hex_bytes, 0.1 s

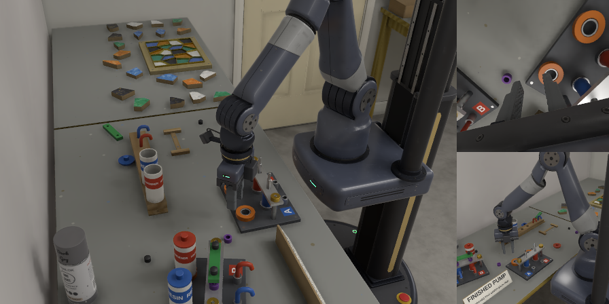R 29 728 853, 0 100 0, 37 0 93, 31. Base. Camera 808, 1 57 82, 100 -2 0

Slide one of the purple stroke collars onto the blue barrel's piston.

7FE7B683680A7FB71EB7D800800800
